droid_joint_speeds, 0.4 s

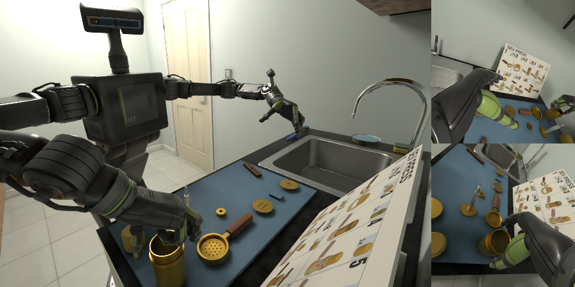R joints 99 65 -104 89 118 -54 -42, 512 -305 110, -1 0 -100, 54 84 0, 84, tips 15 -3 124, 23 96 125, 6 97 125, -10 40 66, -21 39 60. L joints 79 58 -77 87 -49 35 -157, 583 168 235, -7 -90 -43, -100 7 0, 96, tips 15 12 123, 21 -106 124, 4 -106 125, -13 -107 122, -28 -104 102. Torso joints 472. Base. Camera 743 -488 420, -49 79 -37, 85 52 -3

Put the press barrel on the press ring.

[-0.06, -0.01, 0.00, -0.01, 0.00, 0.05, -0.03, 0.13, 0.000, 0.000, 0.000, 0.000, 0.000, 0.000, 0.000, 0.000, 0.000, 0.000, 0.000, 0.000, 0.000, 0.000, 0.000, 0.00, 0.00, 0.00, 0.00, 0.00, 0.00, 0.00, 0.00, 0.000, 0.000, 0.000, 0.000, 0.000, 0.000, 0.000, 0.000, 0.000, 0.000, 0.000, 0.000, 0.000, 0.000, 0.000, 0.000, 0.000, 0.000, 0.000]
